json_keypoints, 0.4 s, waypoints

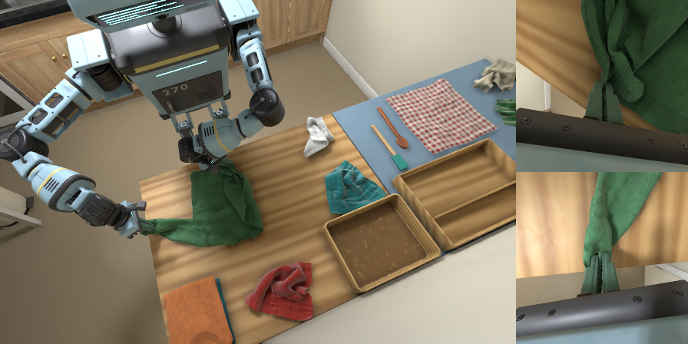R 508 -308 866, 9 26 -96, 98 14 12, 4. L 351 39 832, -1 56 -83, 0 -83 -56, 3. Base. Camera 888 6 1704, -45 13 -88, 37 93 -5
{"right": {"points": [497.9, -339.0, 981.5, 496.4, -309.8, 864.5, 519.9, -306.5, 867.4]}, "left": {"points": [351.7, -28.2, 930.8, 350.9, 29.6, 825.0, 351.0, 49.0, 838.2]}, "base": [0.0, 0.0, 0.000]}

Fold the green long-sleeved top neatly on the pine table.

{"right": {"points": [497.7, -339.2, 981.5, 495.0, -310.2, 864.4, 520.8, -306.5, 867.6]}, "left": {"points": [350.3, -28.4, 927.1, 349.5, 23.2, 817.1, 349.7, 55.0, 838.7]}, "base": [0.2, 0.0, 0.000]}
